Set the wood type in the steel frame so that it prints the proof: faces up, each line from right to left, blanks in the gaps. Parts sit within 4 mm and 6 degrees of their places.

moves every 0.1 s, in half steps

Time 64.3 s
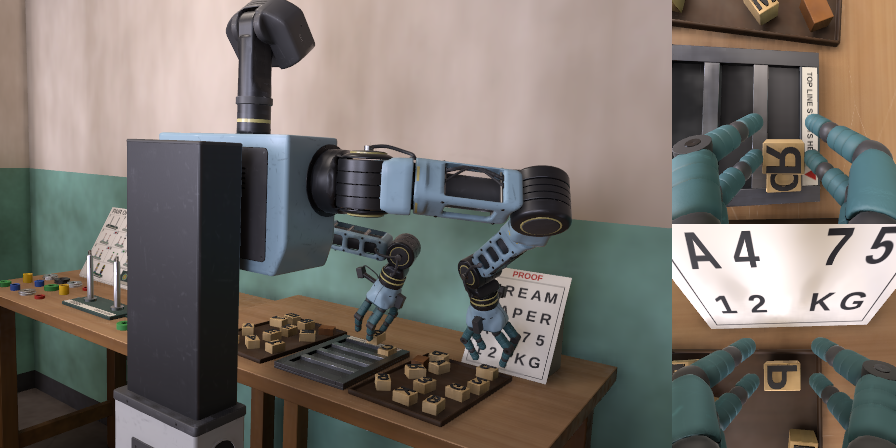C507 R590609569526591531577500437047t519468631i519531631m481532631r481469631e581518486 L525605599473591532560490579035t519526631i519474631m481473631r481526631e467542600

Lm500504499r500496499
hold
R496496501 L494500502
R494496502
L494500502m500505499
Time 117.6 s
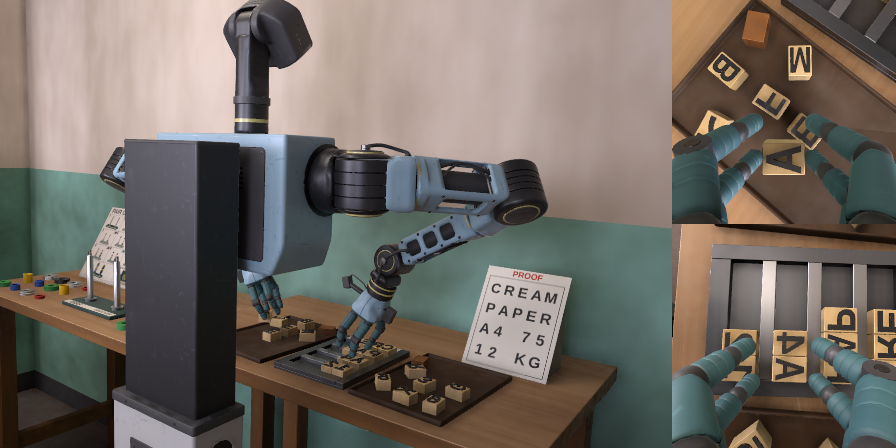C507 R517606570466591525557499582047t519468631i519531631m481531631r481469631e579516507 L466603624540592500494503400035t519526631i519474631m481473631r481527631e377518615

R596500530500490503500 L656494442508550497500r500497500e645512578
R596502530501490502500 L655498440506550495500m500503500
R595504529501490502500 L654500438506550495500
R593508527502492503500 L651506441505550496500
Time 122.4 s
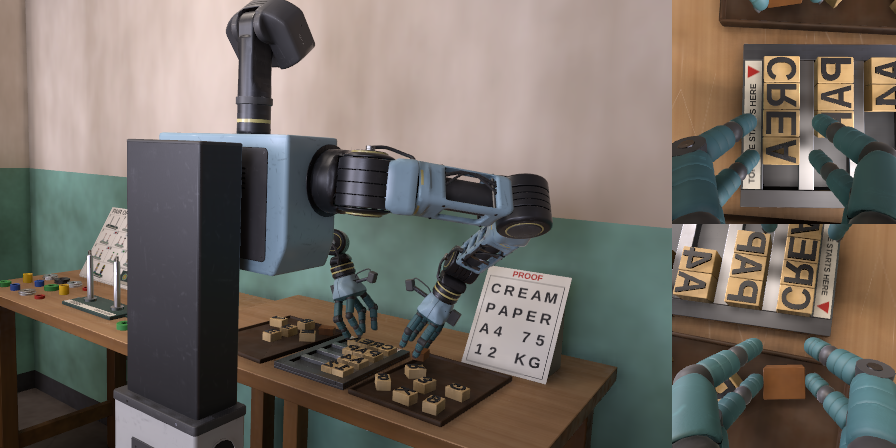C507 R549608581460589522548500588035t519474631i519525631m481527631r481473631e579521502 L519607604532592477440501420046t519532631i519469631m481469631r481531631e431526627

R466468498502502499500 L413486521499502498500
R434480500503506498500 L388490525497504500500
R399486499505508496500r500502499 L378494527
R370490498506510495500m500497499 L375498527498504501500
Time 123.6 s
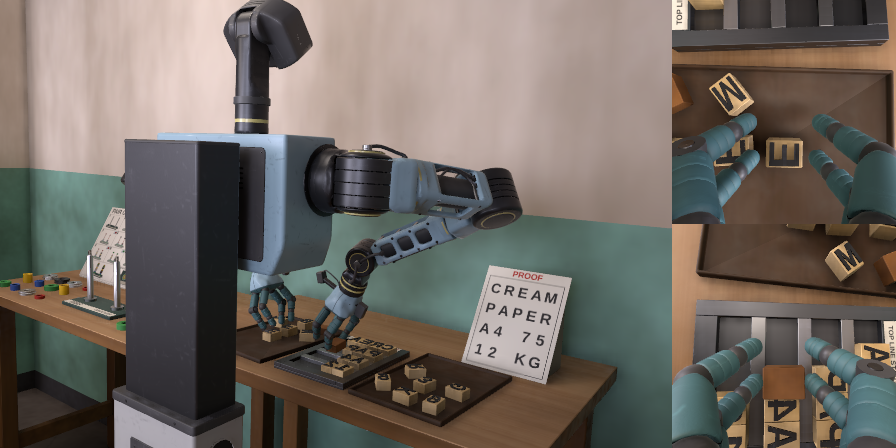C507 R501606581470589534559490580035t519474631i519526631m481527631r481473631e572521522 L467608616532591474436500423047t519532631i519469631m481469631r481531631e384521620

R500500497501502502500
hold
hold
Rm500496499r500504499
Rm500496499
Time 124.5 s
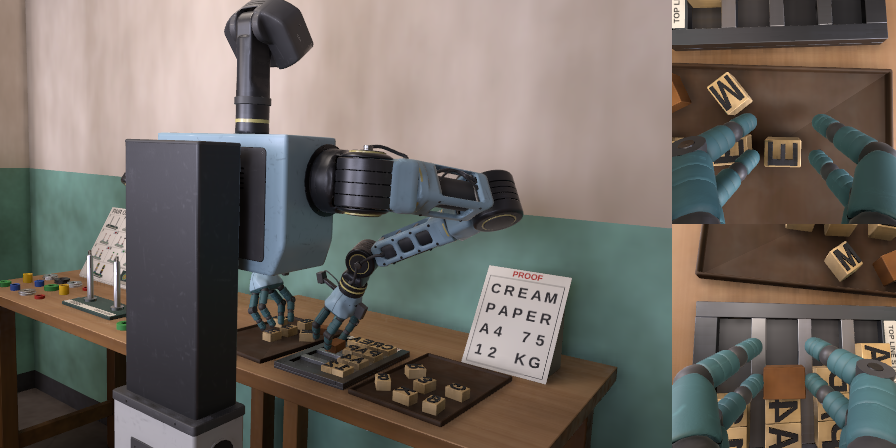C507 R501606581469589535560490579035t519474631i519526631m481527632r481474631e572521522 L467608616532591474436500423047t519532631i519469631m481469631r481531631e384521620

hold
Rm500495499
Rr500504499
R500500497 L499500498500502500500
R502514496 L499506498
R504528495500502497500 L498514497
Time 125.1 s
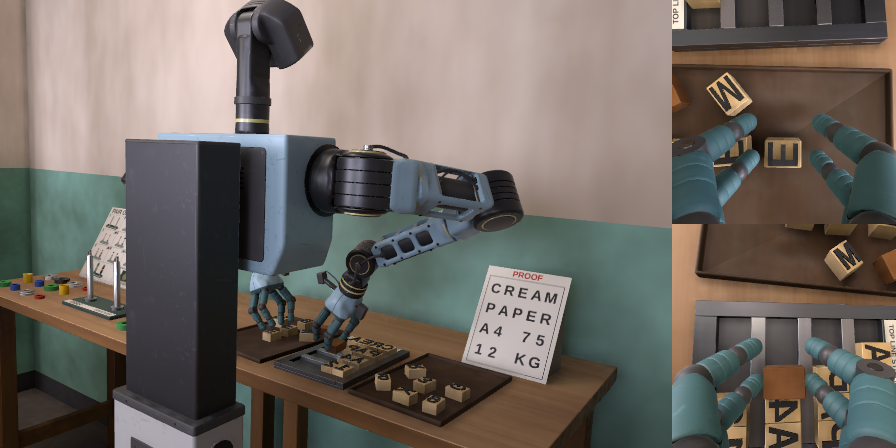C507 R501607581469589535560490579035t519474631i519526631m481527631r481474631e572522522 L467608616531591474436500423047t519532631i519469631m481469631r481531631e384521620

R504532495 L499520496501502502500
R503526498 L500520497
R501516494500500500500r500505499 L499518498
R500508493498500501500m500495498 L499514498
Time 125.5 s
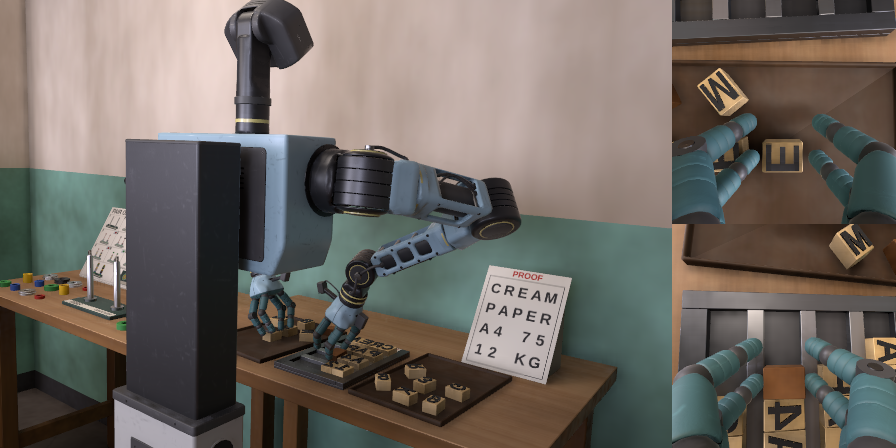C507 R502612580471589535561489579035t519474631i519526631m481527631r481474631e572525522 L467612616531592474435500424047t519532631i519469631m481469631r481531631e385522621

R500506493495500504500
R499506496494500505500m500494498
R503506498490500507500
R504504499489500508500r500503500
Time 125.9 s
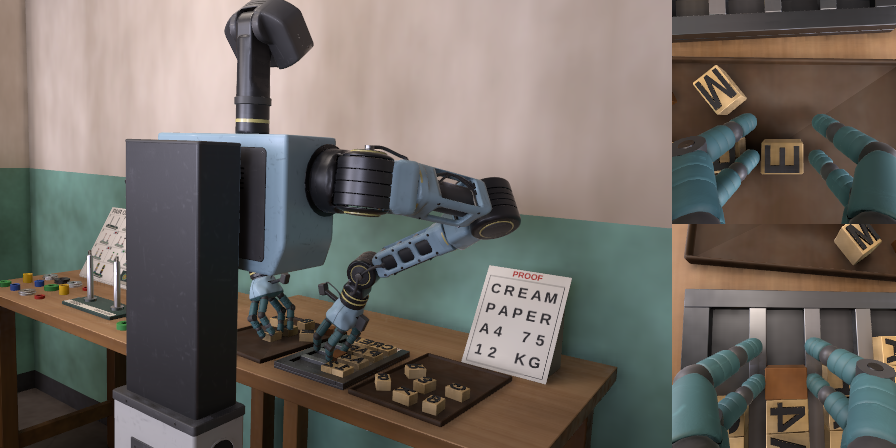C507 R502613580468589532561494579035t519474631i519526631m481528631r481475631e572524522 L467613616530592474435500424047t519532631i519469631m481469631r481531631e386522621

R504502499
Rm500492498
Rm500492499
Rm500492499r500502500
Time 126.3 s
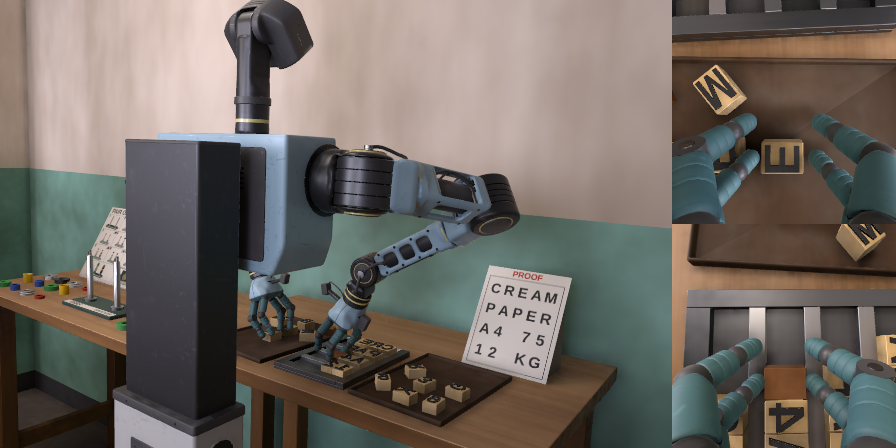C507 R502613580466590528561498579035t519474631i519526631m481527631r481475631e571523523 L467613616531592474435500424047t519532631i519469631m481469631r481531631e386522621

Rm500491499
Rt500495500i500506500m500497499r500497500 Lt500495500i500505500m500504501r500495500
Rt500494500m500498499r500495500 L500500497
Rm500499499r500494500 Lt500495500m500504500
R499500496m500500499r500494500 Lt500493499i500511498m500511498r500489498
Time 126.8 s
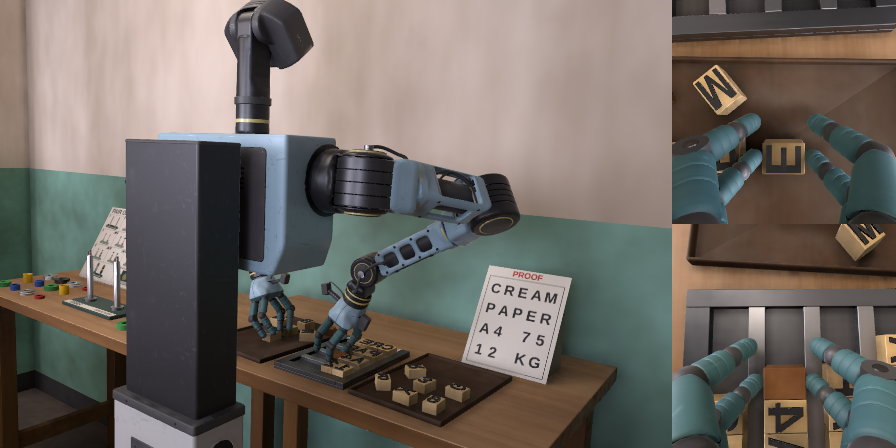C507 R502613580466590528561498579045t519469631i519530631m481528631r481472631e571523523 L467613616531592474435500424038t519527631i519473631m481472631r481528631e386522621

R498498494m500501500 Lt500485496i500523493m500523493r500476493
R499494496r500495500 L500496497t500501500i500499500m500501500r500499500
R499490496 L500492497t500504501i500494501
R500478497m500500501r500499500 L500480497i500488503
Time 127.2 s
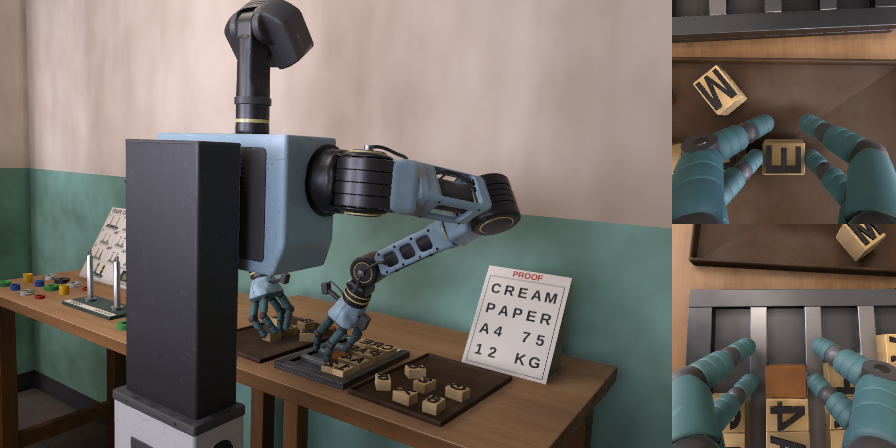C507 R502612580466590528561498579047t519468631i519531631m481529631r481467631e572523523 L467613616531592474435500424026t519523630i519480630m481473631r481527631e386522621

R502468499500502500500m500502500r500501500e505478496 L500468497
R512470496500518500500e509486486 L499458496r500499499
R523478490500538500500m500502500e515500471 L500454497500498500500t500501500m500502500
R544484482498572501500 L509464496500484500500
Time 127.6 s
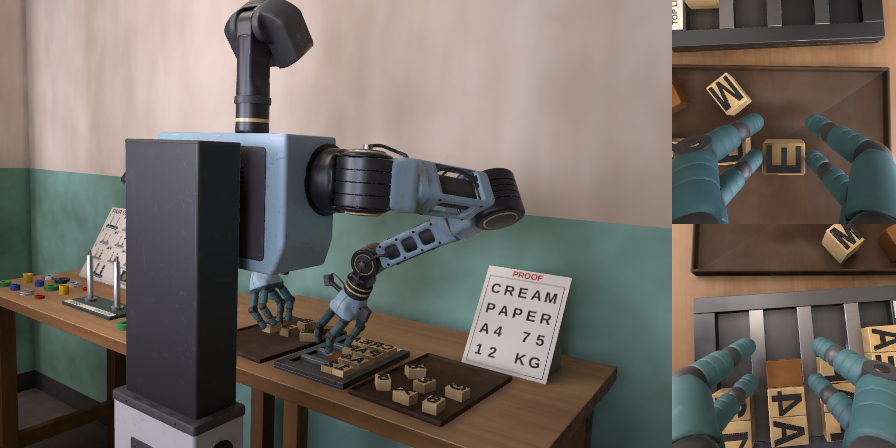C507 R504607579469590531569498573047t519468631i519531631m481531631r481468631e573521520 L467607616531592474435500424035t519526631i519475631m481473631r481527631e383520620

R560482477498600501500 L521478491500464500500r500498499
R575482473499620498500 L535486486498434501500
R581482471499626498500 L547490482497408500500m500502500
R581484468499628498500 L553490480497392500500m500503499r500498500e525508513
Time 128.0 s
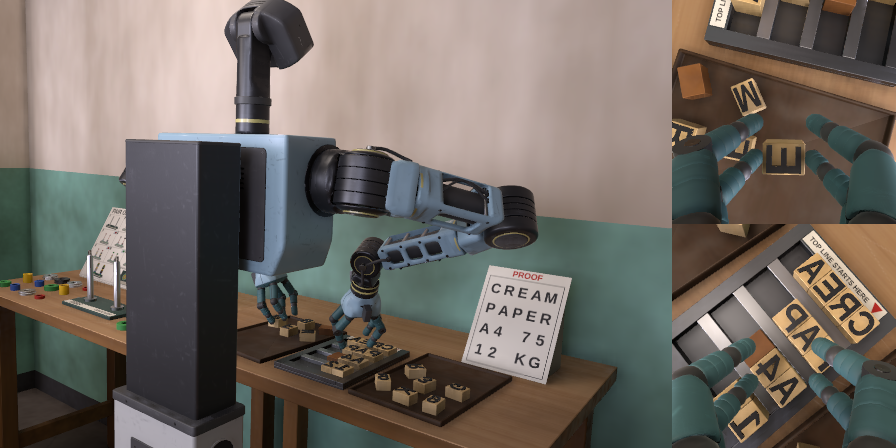C507 R517604575495590542599499514047t519468631i519531631m481531631r481468631e577528509 L472603614537592486466499406036t519526631i519474631m481473631r481527631e383520619

R580486467500628500500 L555492480496386498500e541514521
R579490465498628501500 L555494480496384498500r500497500e558526526
R579490462498628501500 L553496480496382495500r500497500e576536528
R577492459497626500500 L551496479496382495500
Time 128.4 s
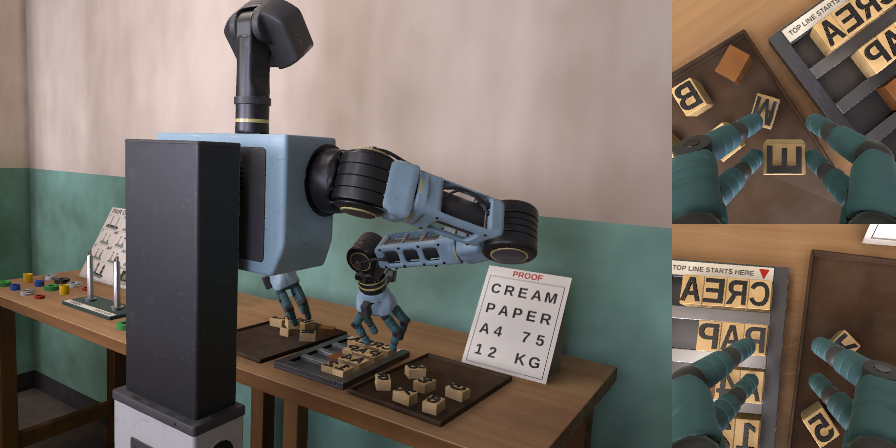C507 R532602569525591533579500439047t519468631i519531631m481531631r481468631e576534505 L482603612538592511535497407036t519526631i519474631m481474631r481527631e392524624

R575492456497626500500e494516502 L549496478499382496500r500496500
R573492454498626501500 L546498475499382496500m500503500
R571492454498628501500 L543500475499382496500
R568492454500628503500 L543502470499382496500
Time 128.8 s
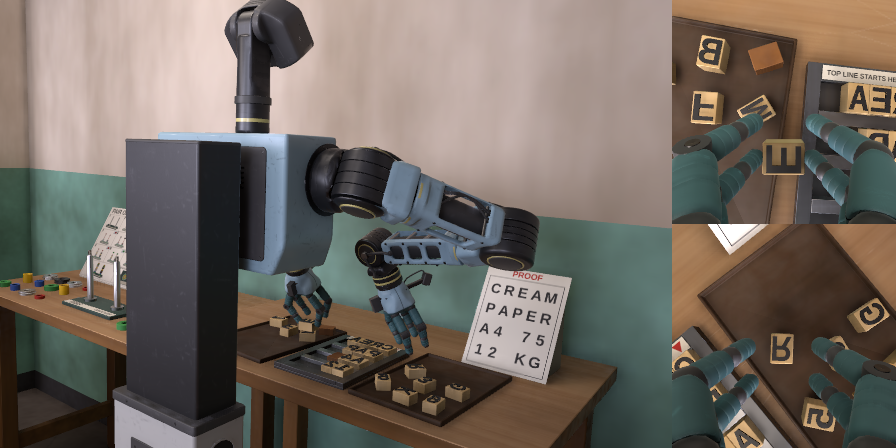C507 R546601561540592505512500401047t519468631i519531631m481531631r481468631e576536503 L490602609523591533589494454036t519526631i519474631m481473631r481527631e413534626

R565492453500626503500 L541502469500382497500
R563494454500626503500 L542504466500384497500m500504499e629540468
R560496457500626503500 L541504464500384497500e629510468
R559498458500624500500 L541506461502386496500r500496499e623488467
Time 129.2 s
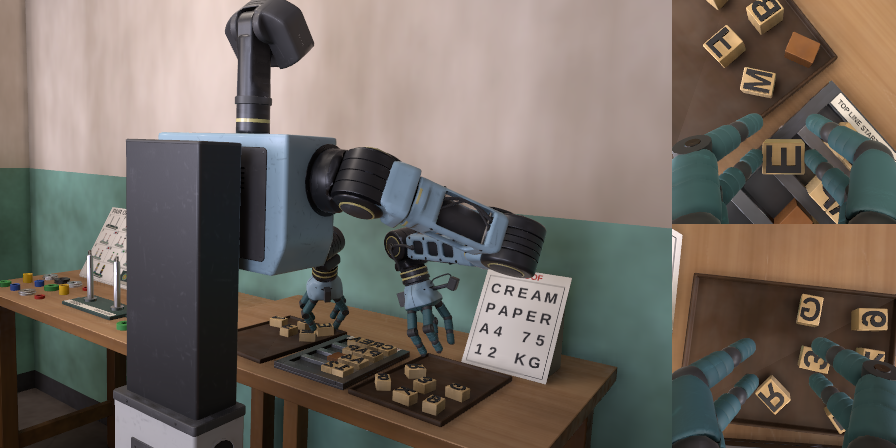C507 R558600553529592476437500422047t519468631i519531631m481531631r481468631e576538498 L498603604497591541596492525036t519526631i519474631m481473631r481527631e435542621

R553500460500618500500 L539508463503390498500m500504499e612474465
R541502469502598499500 L534508469503410498500e587474469
R529502478502572499500 L523506477502434499500e559482475
R514500489502540499500 L512504486500464497500e530488487
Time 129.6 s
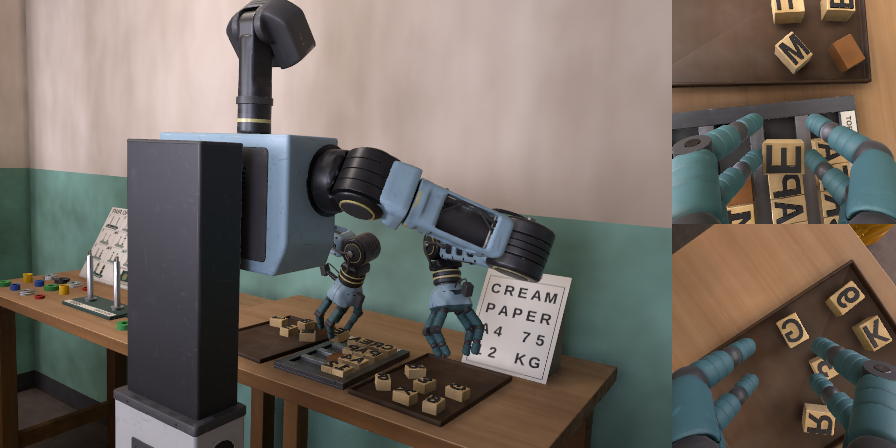C507 R566600546509593464403500475047t519468631i519531631m481531631r481468631e576538492 L504605598475591534566490574036t519526631i519474631m481473631r481526631e452538615

L502502496500484497500
R497498500500504500500 L497500500
Lm500505499
hold
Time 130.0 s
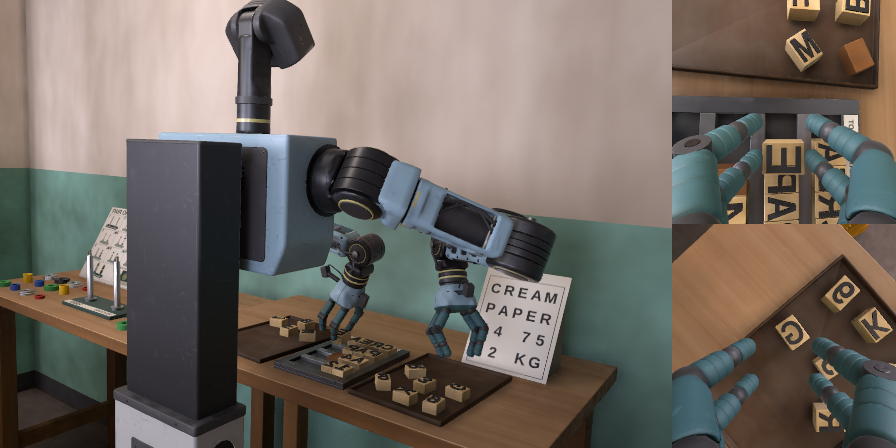C507 R567600546506593463402500483047t519468631i519531631m481531631r481468631e576538491 L504605597474591533560489579036t519526631i519474631m481473631r481526631e454537615

hold
hold
R496498501
R494496502 L494500502r500495498
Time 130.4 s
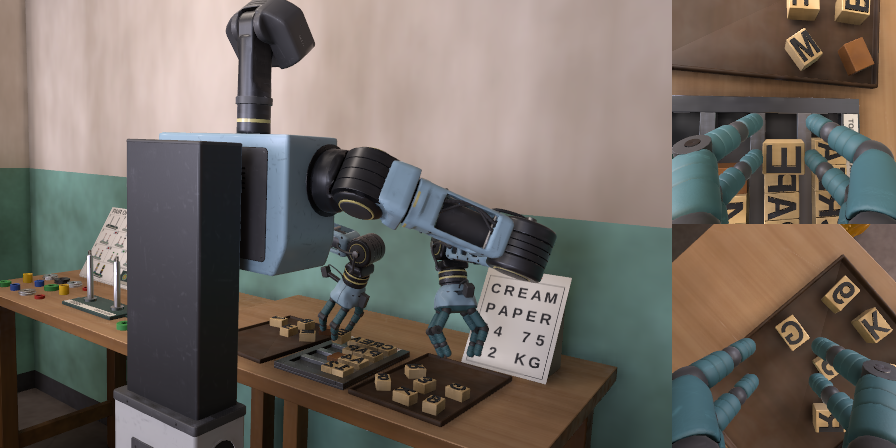C507 R566600546506593463402500482047t519468631i519531631m481531631r481468631e576538492 L504605597474591533561489579036t519526631i519474631m481474631r481526631e454537615

hold
hold
hold
L500514500
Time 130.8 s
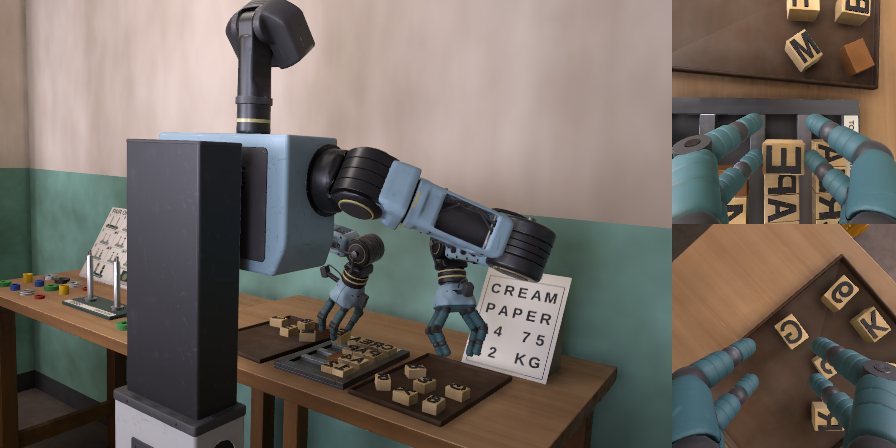C507 R566600546506593463402500482047t519468631i519531631m481531631r481468631e576538492 L504605597474591533561489579036t519526631i519474631m481473631r481526631e453537615

L502528499501500502500r500495499
L502532499m500506499
L500526497500500500500r500495500
L498516497
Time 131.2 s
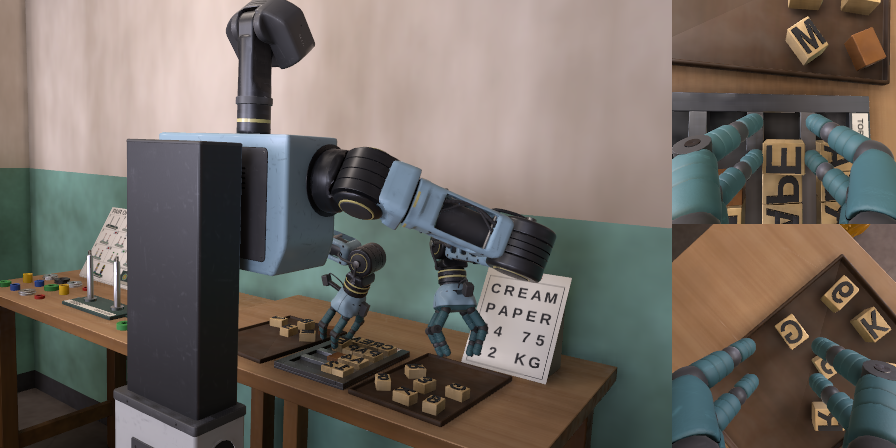C507 R566600546506593463402500482047t519468631i519531631m481531631r481468631e576538492 L505611597473590533561490579036t519526631i519474631m481474631r481526631e455539613

L495508494498500501500
L496504495495500504500
L499504498494500505500
L501508502489500506500
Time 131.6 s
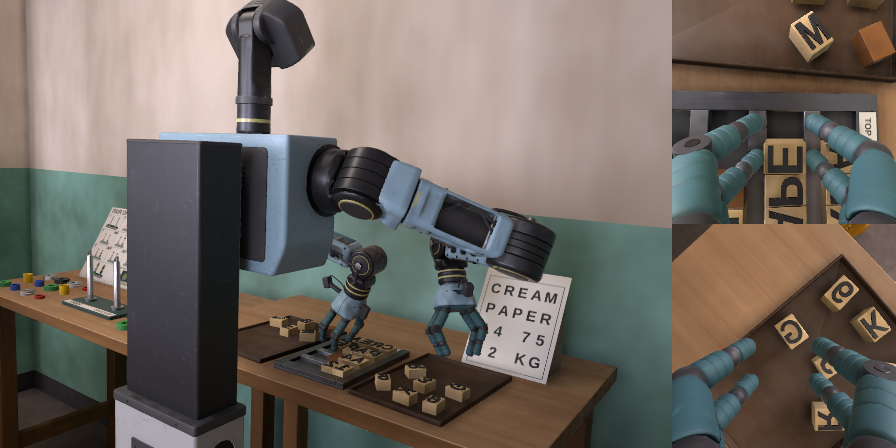C507 R566600546506593463402500482047t519468631i519531631m481531631r481468631e576538492 L505612597471591530561493579036t519526631i519474631m481475631r481527632e455540612

L501508502489500506500
L501504502r500493499
L500502500497500502500m500504499r500493498
hold
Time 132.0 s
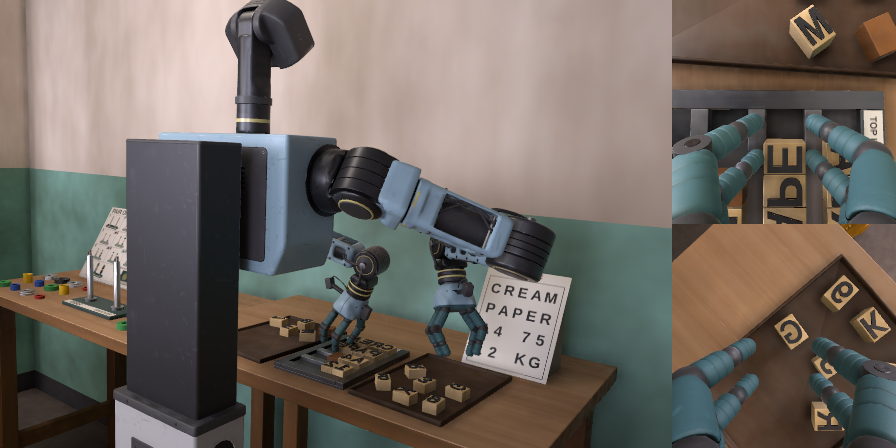C507 R566600546506593463402500482047t519468631i519531631m481531631r481468631e576538492 L505613597468591526561499579036t519526631i519474631m481475631r481527631e455541612

hold
Lm500504499r500493498
Lt500505500i500494500m500498499r500499499
R492498503 Lm500497499
R488496507 L496498498m500496500r500500499
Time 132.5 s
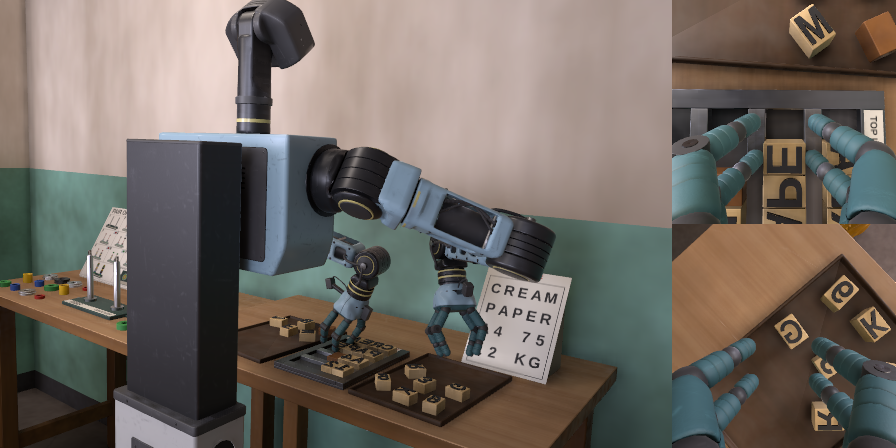C507 R566600546506593463402500482047t519468631i519531631m481531631r481468631e576538492 L505613597468591526561499579042t519529631i519471631m481473630r481527631e456541612

R480496513499500498500 Lm500496500r500501499
R473498518e500494530 L496496498m500496501r500501500
R469502521e499492536 L496494498r500501500
R467506523e498494537 L497490500r500501500
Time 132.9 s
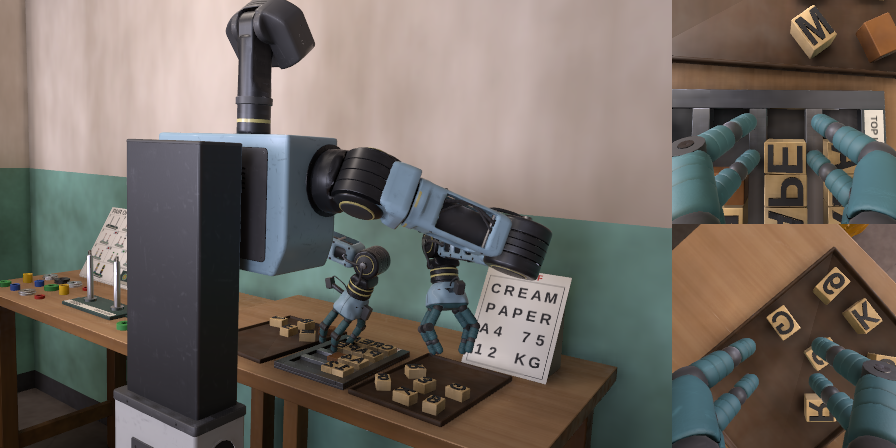C507 R562600549507592463402500482047t519468631i519531631m481531631r481468631e576538496 L505612597468591526561498579046t519531631i519469631m481469631r481529630e456541612

R469510521497500500500e495498536 L497478500r500502500
R469512521e495496539 L495468504500502500500r500502501
R469512521e493498538 L485466516500516500500
R469512521 L472474536500536500500
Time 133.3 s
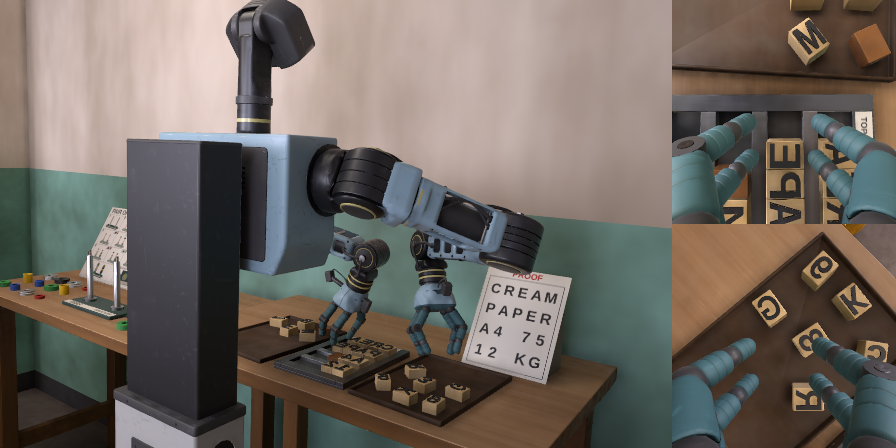C507 R557602553507592461402500482047t519468631i519531631m481531631r481468631e575537503 L505608597469591527563498578046t519531631i519469631m481469631r481531631e454538614

R469514521 L452482566500564500500
R467516523500500500500 L435490587498586501500
R469520521497500500500 L425498597500598503500
R470522520 L426504594500598503500
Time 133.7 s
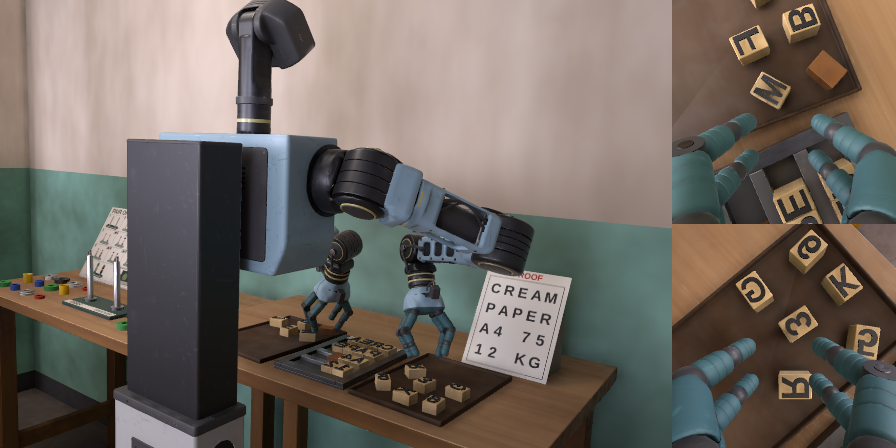C507 R552605557507592461402500482047t519468631i519531631m481531631r481468631e573539508 L495606612485591538592499540046t519531631i519469631m481469631r481531631e439531624

R476520515 L441510575500580503500
R483516510 L459512551500558503500
L478510527501532502500
R497504500
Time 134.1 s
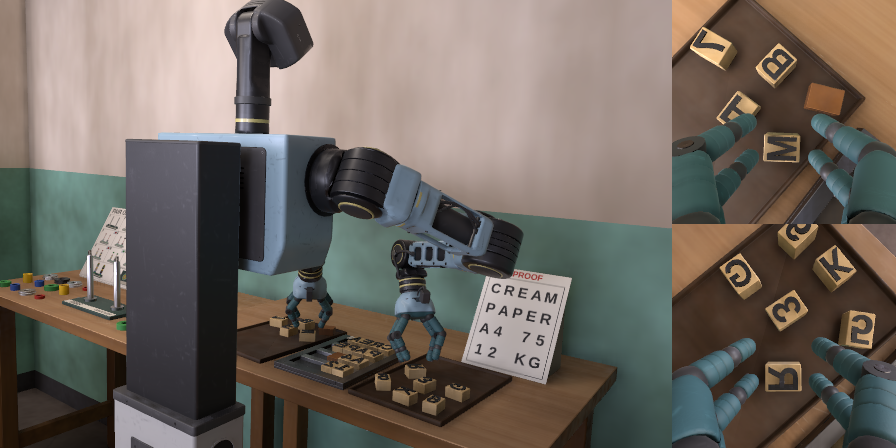C507 R548608560507591460402500482047t519468631i519531631m481531631r481468631e571541512 L487608623500591541600500500046t519531631i519469631m481469631r481531631e424526628

hold
L499498498500500500500
L499498498
hold
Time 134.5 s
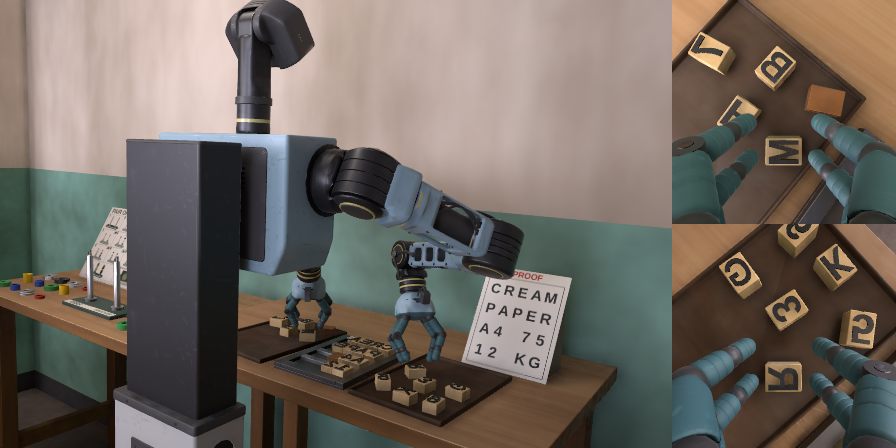C507 R548608560507591460402500482047t519468631i519531631m481531631r481468631e571542512 L487608623500591541600500499046t519531631i519469631m481469631r481531631e423526628

L499500498
L500508500
L498516501
L498520501499498498500
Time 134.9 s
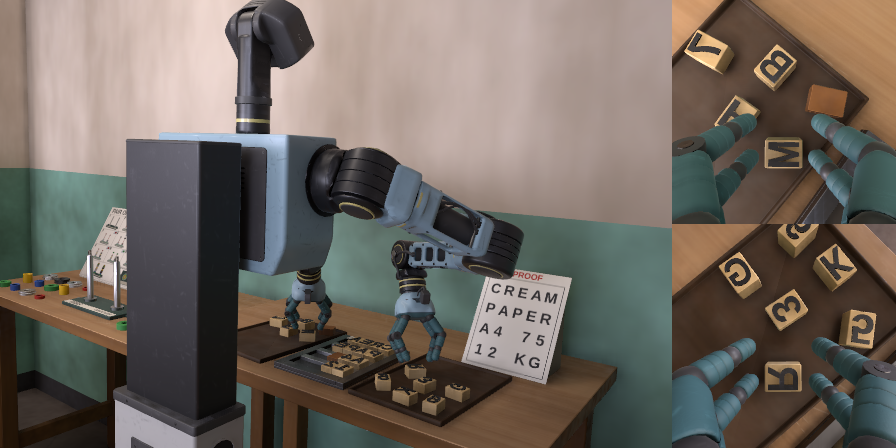C507 R548608560507591460402500482047t519468631i519531631m481531631r481468631e571542512 L487610624500591541600500499046t519531631i519469631m481469631r481531631e423526628

L498522501
L499518498
L499514498
hold
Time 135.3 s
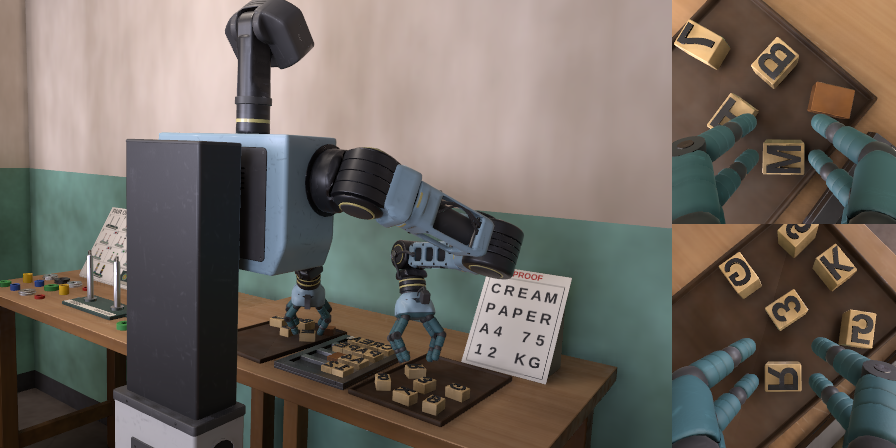C507 R548608560507591460402500482047t519468631i519531631m481531631r481468631e571542512 L487613624501591540600500500046t519531631i519469631m481469631r481531631e423528628

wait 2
Lt500495500i500505500m500505500r500495500
L499500498
Lm500505500
Lt500496499i500506499m500506499r500493499
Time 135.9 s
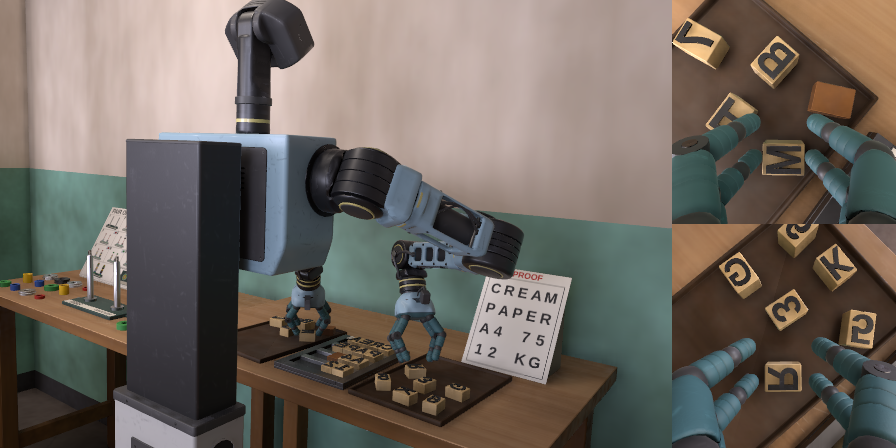C507 R548608560507591460402500482047t519468631i519531631m481531631r481468631e571542512 L487613624501591540600499500038t519527631i519472631m481472631r481528631e423528628

L499500498t500490497i500515496m500515496r500484495
Lt500500501i500501500m500501500r500499500
Lt500502501m500501500
L499496498i500493502
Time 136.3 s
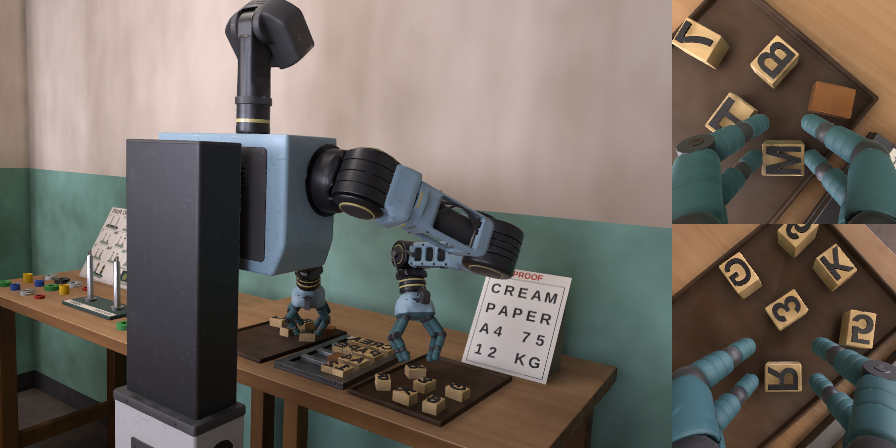C507 R548608560507591460402500482047t519468631i519531631m481531631r481468631e571542512 L487613624501591540600499500029t519524631i519478630m481473631r481527631e424529628

L499492498
L499478498t500501500
L499466498m500502500r500498499
L499456498
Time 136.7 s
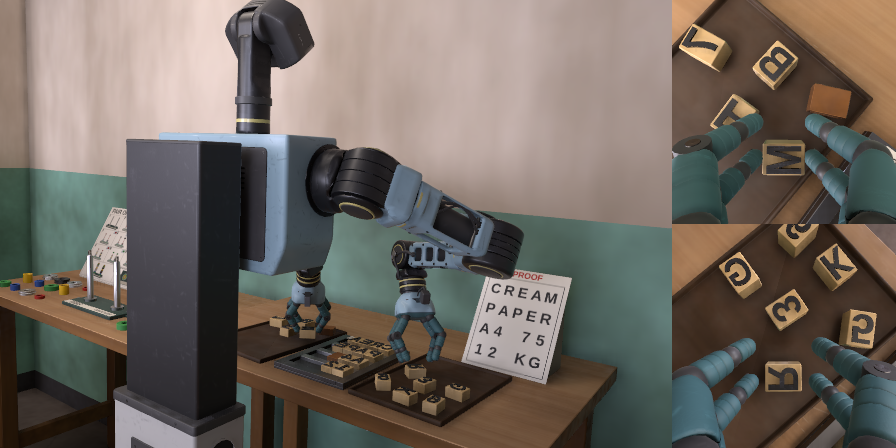C507 R548608560507591460402500482047t519468631i519531631m481531631r481468631e571542512 L487610624501591540600499500035t519526631i519474631m481473631r481527631e423527628

L499456498500504500500
L508466497500520503500m500503500
L520478493500540503500e502476503
L535486486501572504500r500498500
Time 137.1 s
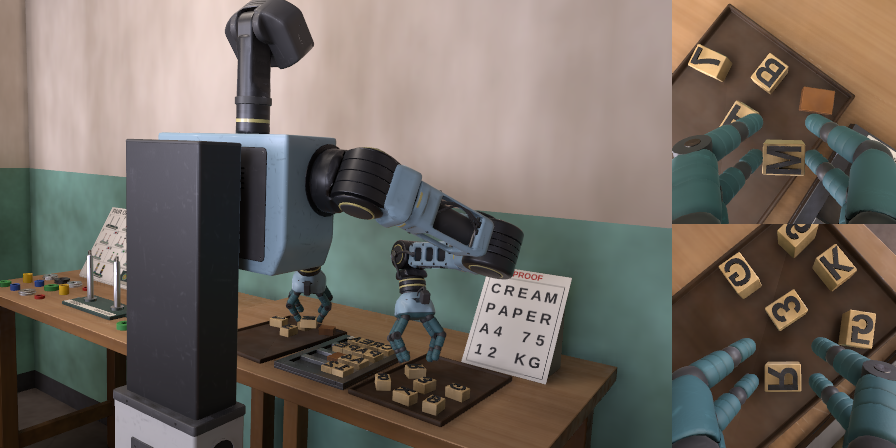C507 R548608560507591460402500482047t519468631i519531631m481531631r481468631e571542512 L488604623504592540599500489035t519526631i519474631m481473631r481527631e421523629

L547488482504600505500r500497500
L550490477504616505500
L552494476504622505500m500503499
L549496473504622502500e498470501
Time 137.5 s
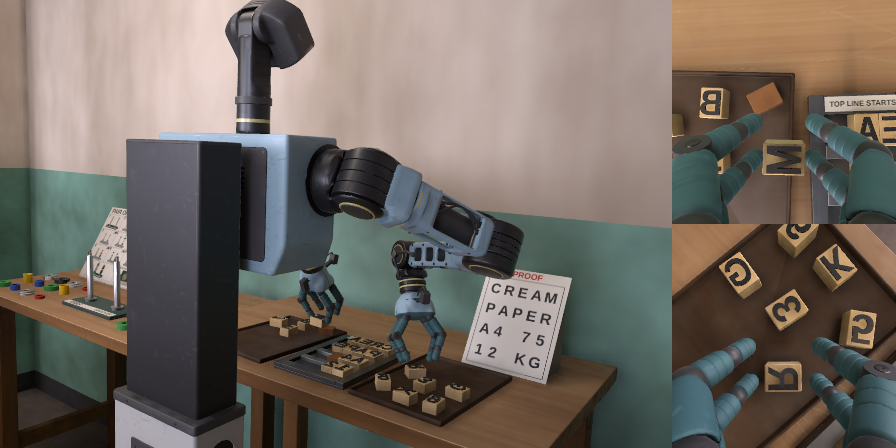C507 R548608560507591460402500482047t519468631i519531631m481531631r481468631e571542512 L498603620525592531571504430036t519526631i519474631m481473632r481527631e420519629

L548498471504622502500e504466502
Re500498503 L545500471506622501500r500496499e514464499
Re500496503 L544502472504624499500e519476498
Re500498503 L541506471503622498500m500503499e524488499
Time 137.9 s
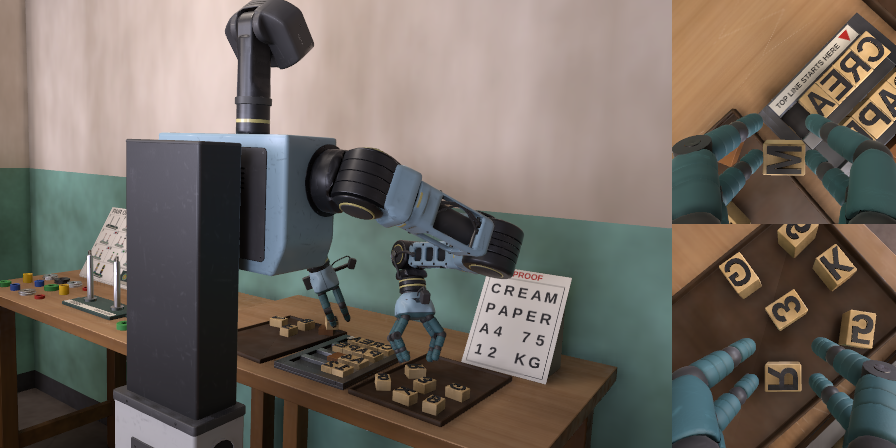C507 R548608560507591460402500482047t519468631i519531631m481531631r481468631e571541512 L507603614539592508502508400036t519526631i519474631m481474631r481527631e423513629

Re500498503 L536510475505614496500e530502497
L530510480504592495500m500504499r500496499
L521508484502566496500
L510504490500538497500
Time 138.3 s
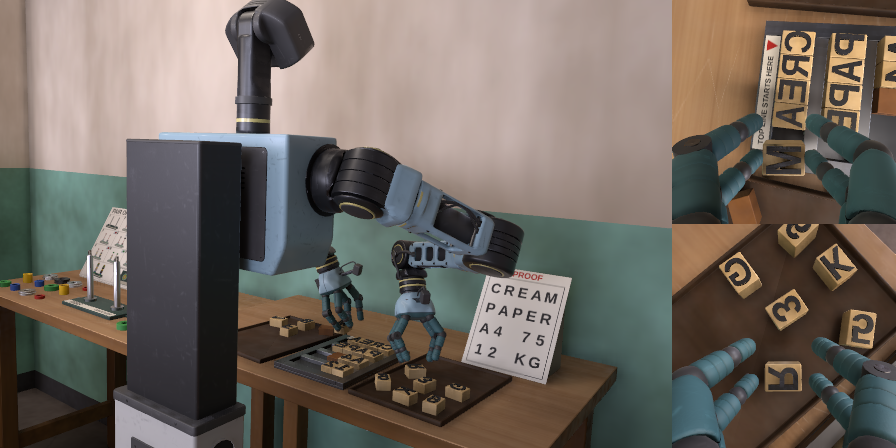C507 R548608560507591460402500482047t519468631i519531631m481531631r481468631e571541512 L512605610539591486446510417036t519526631i519474631m481473631r481526631e427514629

L502502493
hold
hold
Lr500496499
R499500498 L499502498
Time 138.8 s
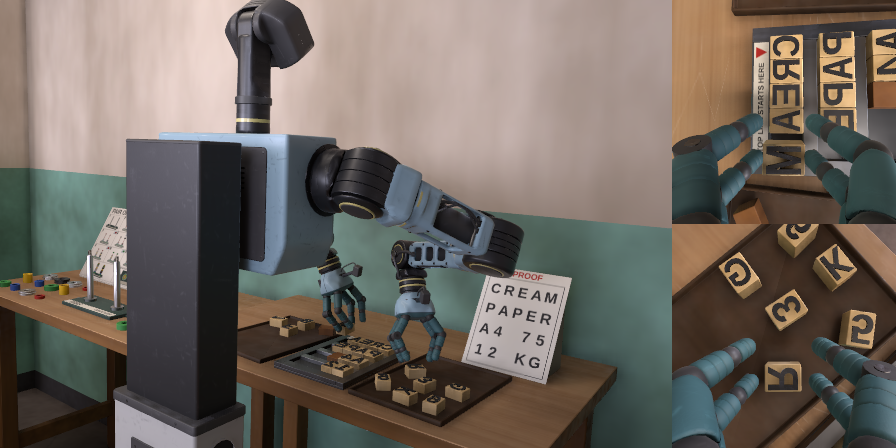C507 R548608560507591460402500482047t519468631i519531631m481531631r481468631e571541512 L513605609538591483440510421036t519526631i519474631m481473631r481526631e428515629

R500506500 L502510496501498502500
R500514500 L502518493503498500500m500505500
R502520499500498500500 L504522492503498500500
R500520497 L502522493
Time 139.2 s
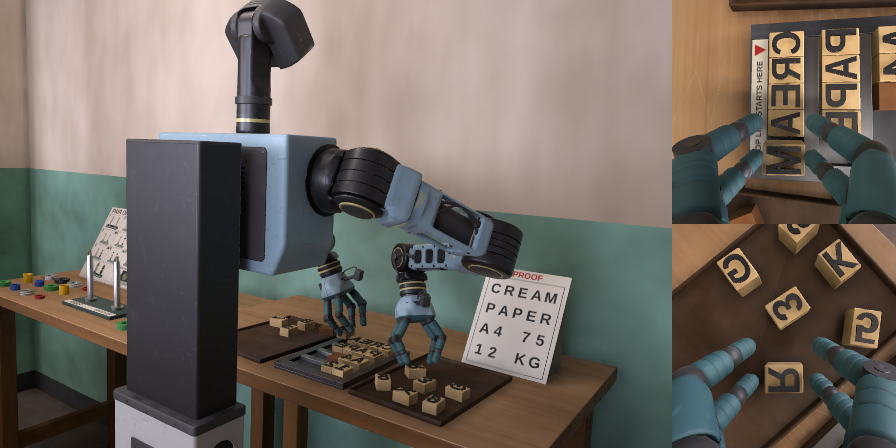C507 R548611560507591460402500482047t519468631i519531631m481531631r481468631e571542512 L514608609538591484440511421036t519526631i519474631m481473631r481526631e429516629

R499518498 L502518496m500505499r500495500
R499514498 L500514497
L498510497
L495506494498500501500r500495499
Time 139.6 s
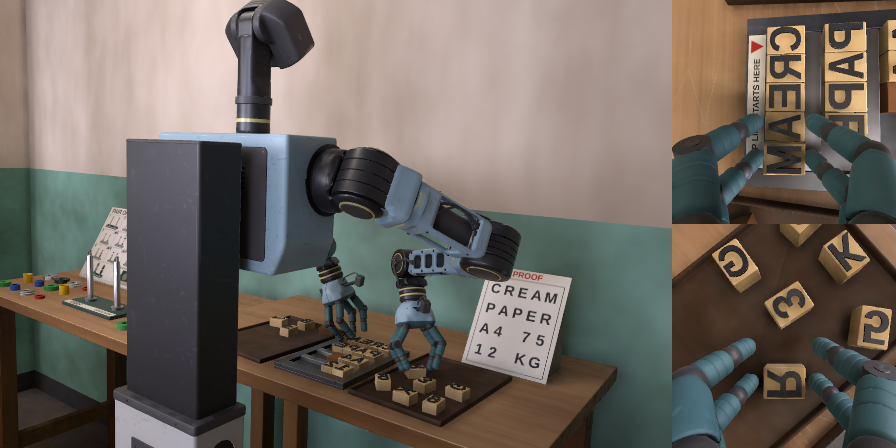C507 R549613560507591460402500481047t519468631i519531631m481531631r481468631e570543513 L514611608538591484440511420036t519526631i519474631m481474631r481527632e431518628

L496504495495500504500
L499506498494498505500
L500508503492498509500
L501508502489500508500m500506498
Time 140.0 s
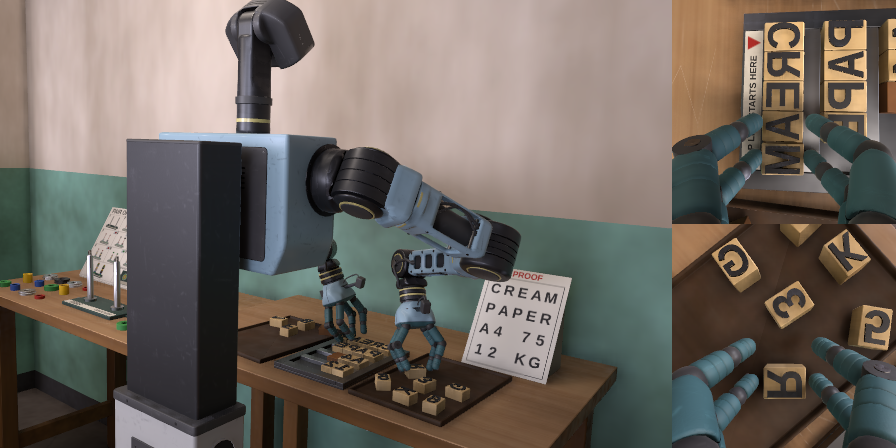C507 R549613560507591460402500481047t519468631i519531631m481531631r481468631e570543513 L514612608535592481441506420036t519526631i519474631m481473631r481526631e432519628

L501504502490500507500r500496499
Lm500507498
hold
hold
